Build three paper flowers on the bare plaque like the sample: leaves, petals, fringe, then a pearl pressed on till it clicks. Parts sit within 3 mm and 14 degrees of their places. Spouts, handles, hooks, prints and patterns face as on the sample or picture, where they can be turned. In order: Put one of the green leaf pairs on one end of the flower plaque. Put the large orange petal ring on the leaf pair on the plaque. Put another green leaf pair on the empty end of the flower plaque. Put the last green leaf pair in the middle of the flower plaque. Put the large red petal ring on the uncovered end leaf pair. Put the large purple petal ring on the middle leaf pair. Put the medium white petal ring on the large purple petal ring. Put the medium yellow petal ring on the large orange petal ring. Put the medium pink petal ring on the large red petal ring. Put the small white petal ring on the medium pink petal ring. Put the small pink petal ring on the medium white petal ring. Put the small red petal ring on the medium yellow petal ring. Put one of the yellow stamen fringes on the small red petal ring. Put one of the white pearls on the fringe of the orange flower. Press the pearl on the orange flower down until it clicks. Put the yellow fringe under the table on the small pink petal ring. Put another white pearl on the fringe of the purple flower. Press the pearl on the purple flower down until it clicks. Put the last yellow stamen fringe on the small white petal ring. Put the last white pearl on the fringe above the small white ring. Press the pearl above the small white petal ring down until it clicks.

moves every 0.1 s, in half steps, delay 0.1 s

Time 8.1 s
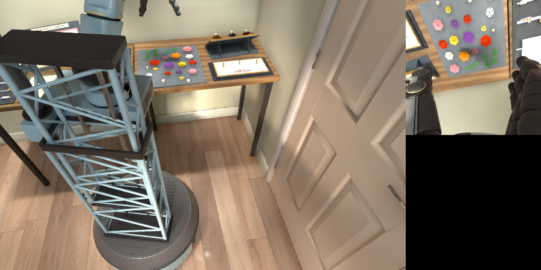C549 R445646585500600499401500510152t500408676i530590678m500590678r470590678e445515488

hold
Ri500503499r500503499
Ri500513494r500513494
Ri500520490r500520490
Ri500528482r500528482
Ri500522485r500522485
Ri500515489r500515489
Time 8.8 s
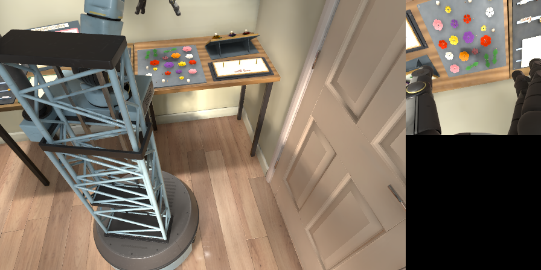C549 R445646586500600499401500510152t500407676i530614666m500590678r470614666e445515488

Ri500507494r500507494
hold
hold
R496506504t500504500m500497500
R491518511502498500500t500507500m500493500
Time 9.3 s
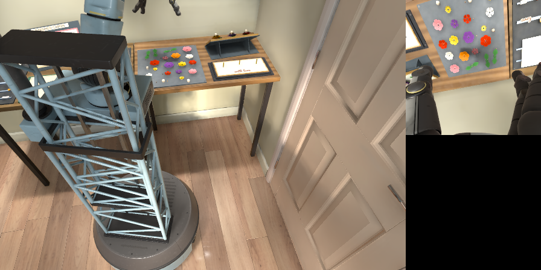C549 R445646586500600499401500511152t500407676i530621660m500590678r470621660e445515488

R481536522502496500500t500510500m500490500
R472554533500492500500t500511500m500490500
R467566539500490502500t500510499m500490499
R467572539502490502500t500508499m500490499
R468572537502490502500t500506499m500489499
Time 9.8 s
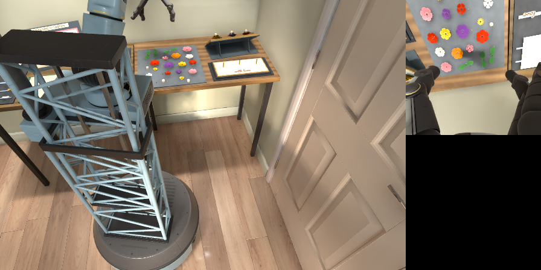C549 R439659593499600499400499505129t500422676i530621661m500575678r470621661e446521498

R470574535502488502500t500506500m500489500
R472578535502488502500t500507500m500489500
R474578531502490502500t500508500m500489500
R475578527502490500500t500508500m500489500
R477580526502488500500t500509500m500489500
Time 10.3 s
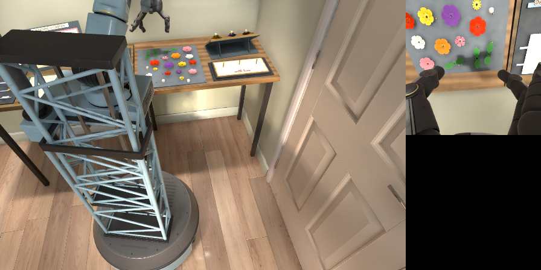C549 R432678602497600499400497495106t500430676i530621661m500560678r470621661e447535514

R481582522502488502500t500509500m500488498
R486584519500490502500t500509500m500488493
R488582513500490502500t500509500m500488488
R491578509502492502500t500509500m500489485
R498560504502494500500t500509500m500490489
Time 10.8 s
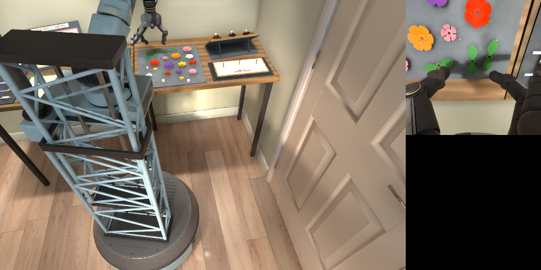C549 R426702608496600498401496484072t500443676i530621661m500539669r470621661e448550528

R500540502t500509496m500490494
R498520502t500510491m500490498
Rt500511486m500490499
Rt500511485m500495500
Rt500511489m500495500
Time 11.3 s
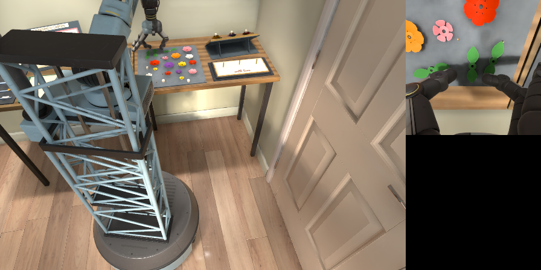C549 R426710609496600499402496482042t500459666i530621661m500524660r470621661e448557532

Rt500509494
Rt500507499m500497500
Rt500506501
Rt500505501
Rt500506500
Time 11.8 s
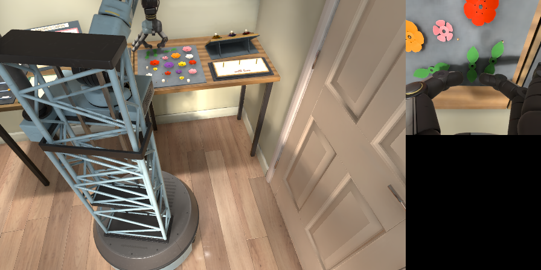C549 R426710608496600499402496482026t500471658i530621661m500520660r470621661e448556532

Rt500505500
Rt500505500
Rt500501499i500504497m500497499r500504497
Rt500503498i500501499m500492497r500501499
Rt500499500i500504496m500499500r500504496
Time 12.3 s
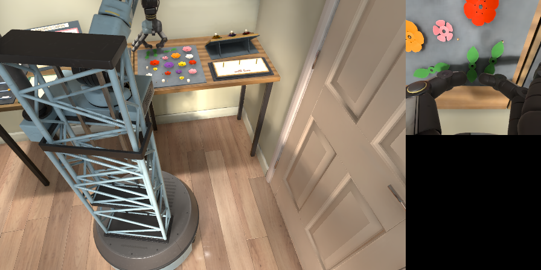C549 R426710608496600499402496482019t500476658i530622660m500519660r470622660e448556532

Rt500501501m500503501
R502504498t500501501
R502510498500498502500i500501499m500503501r500501499
R500520500
R500526500500498500500
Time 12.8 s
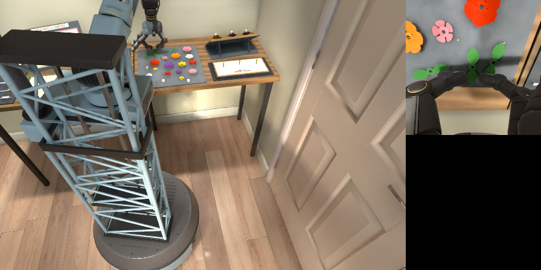C549 R426712608495600499402495481019t500478658i530625657m500520660r470625657e449557532

R500528500
R500526500
R502520500
R500512500
R500506500
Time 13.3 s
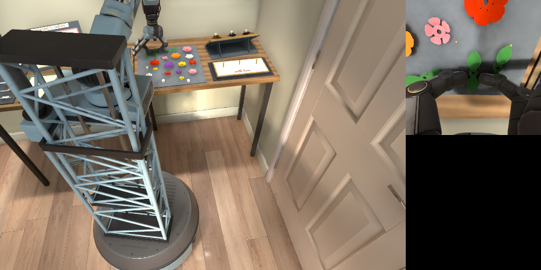C549 R427718608496600499402495481018t500478658i530625657m500520660r470625657e449562535

hold
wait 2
R500502498
R500506498
R500508498
R500508500
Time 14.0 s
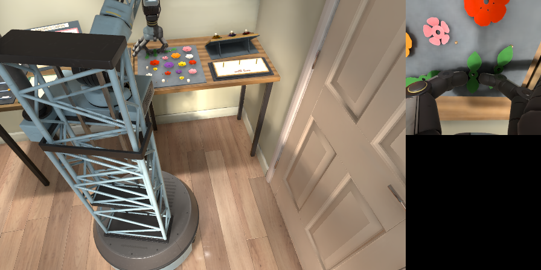C549 R427719608496600499402495481018t500478658i530625657m500520660r470625657e449563536

R500500500
hold
hold
hold
hold
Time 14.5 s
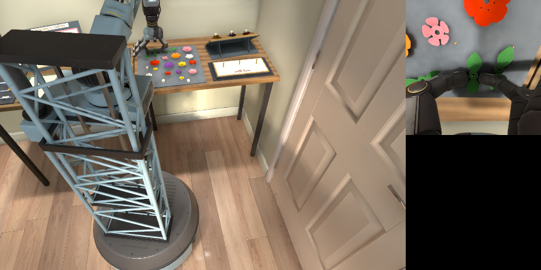C549 R427720608496600499402496481018t500478658i530625657m500520660r470625657e448563536

hold
hold
R500500498t500501500m500499500
Rt500505500m500495500
R500498498
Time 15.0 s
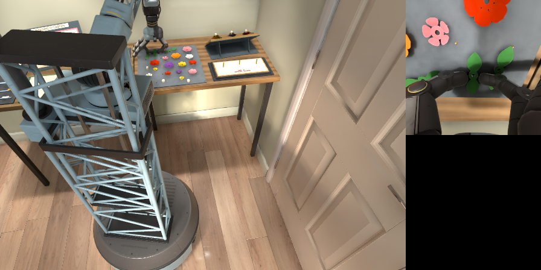C549 R427720608496600499402496481018t500478658i530625657m500520660r470625657e448563536

Rm500495500
Rt500504500m500495500
Rm500495500
Rt500499500i500499501m500498499r500499501
Rt500500499i500495505m500497498r500495505
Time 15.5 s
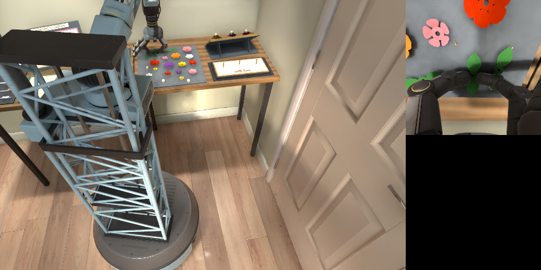C549 R427719608496600499402495481008t500483658i530625657m500515661r470625657e449562536

Ri500493506r500493506
R500494500t500503498i500493506m500496498r500493506
R500484500t500503499
R500468500i500495504r500495504
R500450498
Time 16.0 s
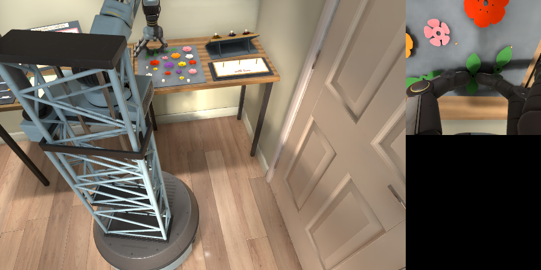C549 R427718608496600499402496481008t500482658i530618663m500514660r470618663e449561535

R506422499
R516400498
R539392490500496500500
R564402485500490502500
R593434480498486502500
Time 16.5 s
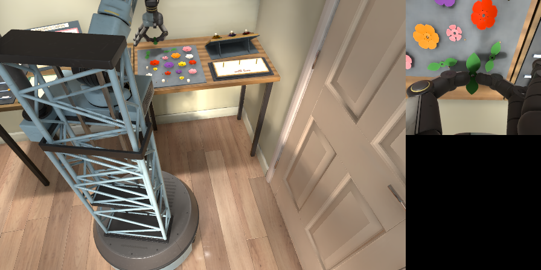C549 R431696607496600500402496479008t500482658i530614666m500514660r470614666e451548525

R616470475498486502500
R624492472498486502500
R626498472498484502500
R626502472500484500500
R626502472500484500500
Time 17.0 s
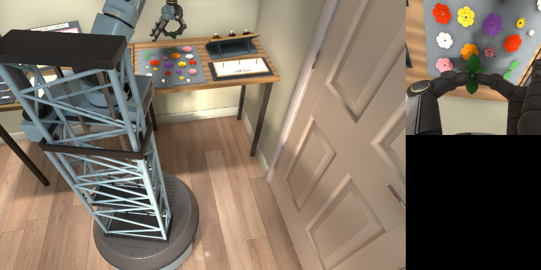C549 R457687601494600498406494468008t500482658i530614666m500514660r470614666e469543513

R624500472500486500500
R624500472498486500500
R624502472498484500500
R624500474500484502500
R624500472500486502500
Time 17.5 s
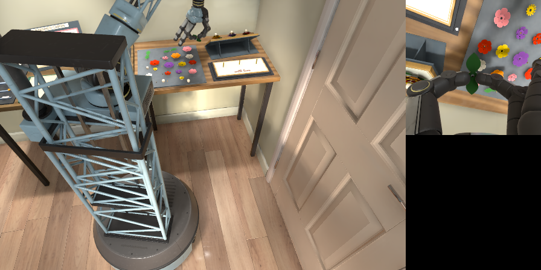C549 R491687593494600497412493454008t500482658i530614666m500514660r470614666e487548504

R624502472500486500500
R624500472500486498500
R624500472498486500500
R624500472498484500500
R624502474500484500500
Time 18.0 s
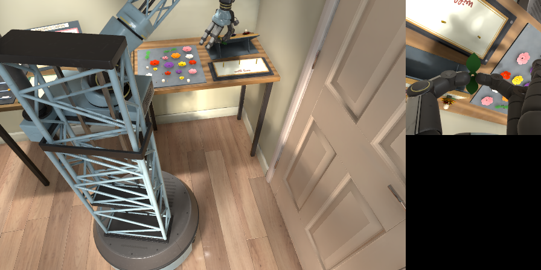C549 R525687586493600496419492442008t500482658i530614666m500514660r470614666e503556495

R622502474500486500500
R620506471500486498500
R614524475498486498500
R599544479498486500500
R566564485
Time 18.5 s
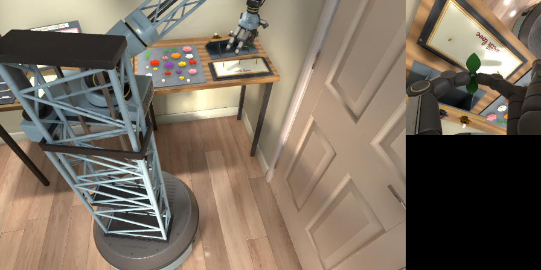C549 R561689577493600493429490430008t500482658i530614666m500514660r470614666e515570491

R535568492500496498500
R510550497
R502532500
R500514502
hold
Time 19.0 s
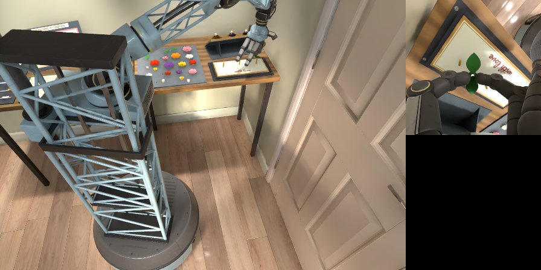C549 R571703575493599493433490427008t500482658i530614666m500514660r470614666e520583493

hold
hold
R507502505t500503498m500497499
R515506510500502500500
R521512514
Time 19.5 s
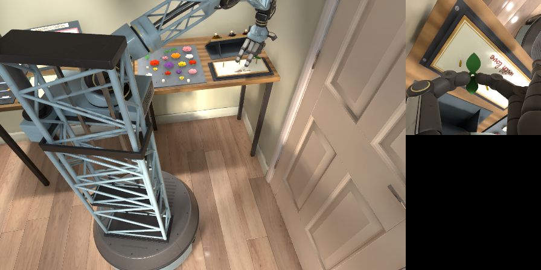C549 R571704575493600493433490427008t500482658i530614666m500514660r470614666e520584493

R522512515
R517514512
R509512507
R504512502
R502508500
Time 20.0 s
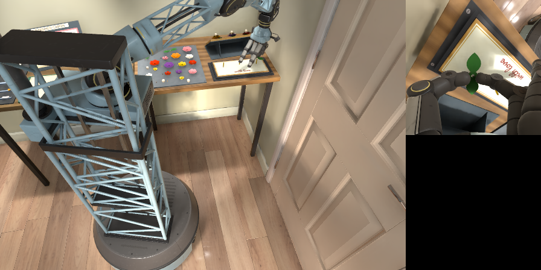C549 R576707579493599493432490427008t500482658i530614666m500514661r470614666e521593497

R500510500
R498512500
R498518502
R498522500
R498526500
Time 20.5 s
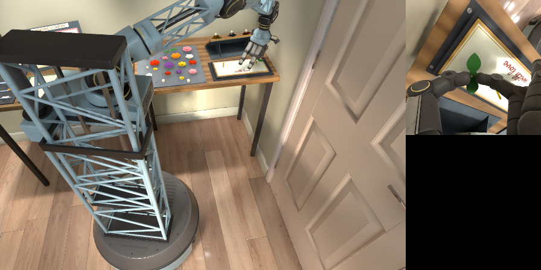C549 R577711579493600493432490427008t500482658i530614666m500514661r470614666e521595497

R500522500
R500516500
R500508500
R500504500
hold
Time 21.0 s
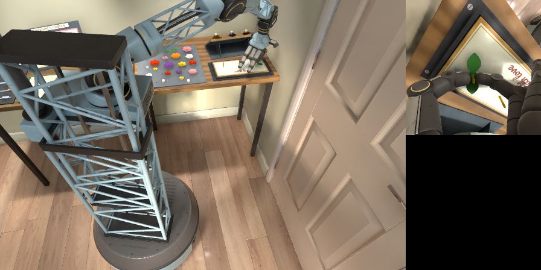C549 R577716579493599493432490427008t500483658i530614666m500514661r470614666e521598498

hold
hold
R500500500
R500506500
R500510500
R498510500
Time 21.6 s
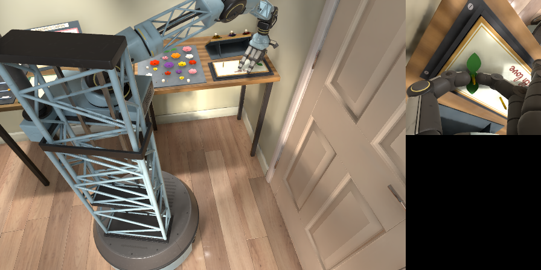C549 R577717579493600493432490427008t500483658i530614666m500514661r470614666e521599498

R500500500
hold
hold
hold
hold
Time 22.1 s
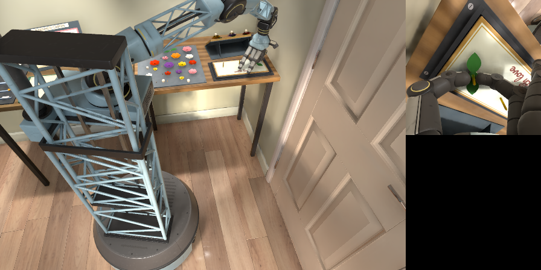C549 R577717579493600493432490427008t500483658i530614666m500514661r470614666e521599498

hold
Rt500502500m500497499
R498498500t500501500m500499500
Rt500499500m500501500
hold
Rt500498500m500502500
Rt500496500i500504497m500504500r500504497
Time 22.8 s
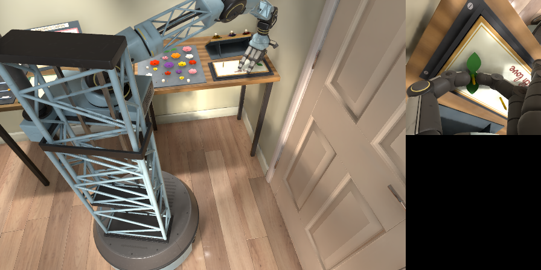C549 R577717579493600493432490427009t500482658i530614666m500515661r470614666e521598498

Rt500493500i500507494m500507500r500507494
Rt500490500i500508493m500510499r500508493
Rt500489500i500507494m500511499r500507494
Rt500488502i500505496m500512500r500505496
Rt500488504i500503497m500512503r500503497
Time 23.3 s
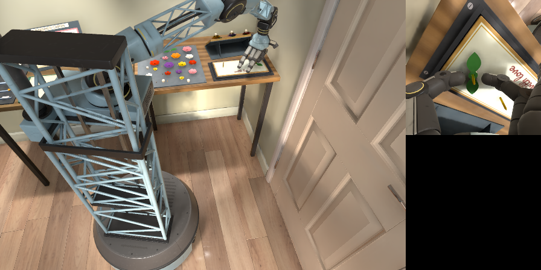C549 R577717579493600493432490427031t500472658i530622659m500526660r470622659e521598498

Rt500490503
Rt500491503i500501499r500501499
Rt500492503
R500500500t500493503
R500488500500500500500
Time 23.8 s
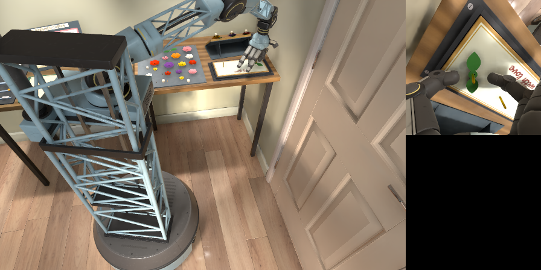C549 R577716579493600493432491427050t500463660i530625657m500536663r470625657e521598498

R496472500t500495502
R484444502500502500500t500499500
R463428506500506500500t500503498
R424444513500516500500t500504498
R391472520500528500500
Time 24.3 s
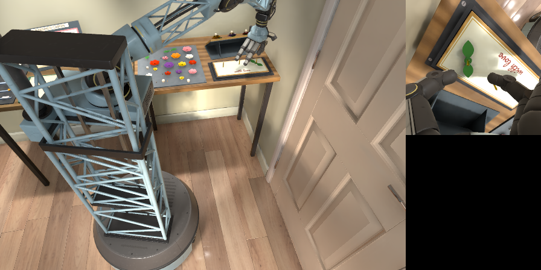C549 R573706580494600494430491429055t500458662i530625657m500536663r470625657e520588496

R377490522502534498500
R375496520502536498500
R375498520502536500500
R375500522500536500500
R375500520500536500500
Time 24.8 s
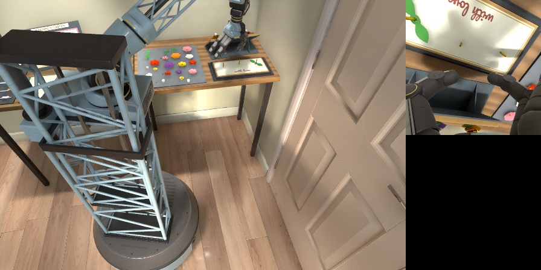C549 R537702586495600498410494456052t500461661i530625657m500536663r470625657e508567499

R373498522500536498500
R375498522500536498500
R375498522500536498500
R375500520500536498500
R375500522500536498500
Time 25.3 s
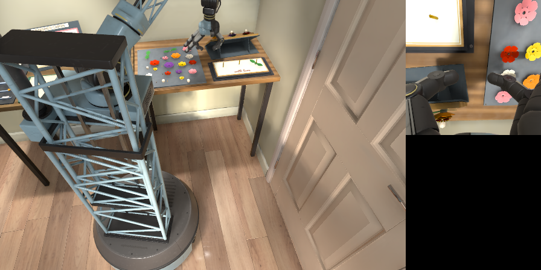C549 R503702592497600500401497490052t500461661i530625657m500536663r470625657e489555509

R374498524500536498500
R375500522500534498500
R377506520500534498500
R387516519498532498500
R414530516498522500500
